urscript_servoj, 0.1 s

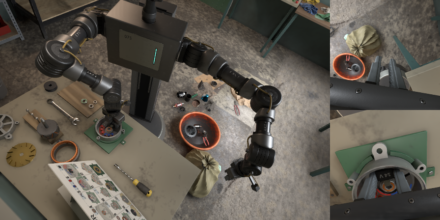R joints 103 -4 -123 115 -54 -2 -136, 386 -31 36, 1 0 -100, 33 94 0, 33. L joints 105 65 -124 74 -72 12 -51, 477 620 75, 1 -1 -100, 51 -86 1, 17. Torso joints 726. Base. Camera 858 215 973, -58 -1 -81, -27 95 18
servoj([1.7955, -0.0632, -2.1500, 2.0099, -0.9495, -0.0383, -2.3817]) # right
rq_move(179) # right
servoj([1.8373, 1.1419, -2.1673, 1.2895, -1.2523, 0.2073, -0.8856]) # left
rq_move(217) # left
set_torso([0.726])
set_base([0.000, 0.000, 0.0000])

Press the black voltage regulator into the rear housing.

servoj([1.7768, -0.0690, -2.1625, 1.9986, -0.9452, -0.0497, -2.3883]) # right
rq_move(201) # right
servoj([1.8367, 1.1362, -2.1682, 1.2803, -1.2542, 0.2123, -0.8891]) # left
set_torso([0.725])
set_base([0.000, 0.000, 0.0001])
